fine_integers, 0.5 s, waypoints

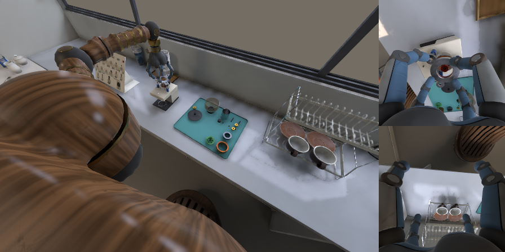R 365 -468 1303, 0 0 -100, 61 79 0, 195, tips 0 -110 179, 109 0 179, 0 109 179, -109 0 179. L 644 678 1106, 0 0 -100, 83 56 0, 62, tips 0 39 178, 55 0 178, 0 -42 178, -54 0 178. Base. Camera 94 42 1653, 47 33 -82, 57 -82 0
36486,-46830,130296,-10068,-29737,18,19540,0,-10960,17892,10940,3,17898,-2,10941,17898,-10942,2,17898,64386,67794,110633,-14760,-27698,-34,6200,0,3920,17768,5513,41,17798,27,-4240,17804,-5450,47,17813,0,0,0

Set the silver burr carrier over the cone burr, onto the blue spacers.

36493,-46815,130300,-10069,-29736,14,19540,0,-10955,17894,10935,2,17900,-1,10935,17900,-10935,2,17900,64413,67575,110689,-14763,-27703,-29,4739,0,3194,17469,4318,20,17499,-21,-3077,17322,-4257,31,17507,-2,1,-1
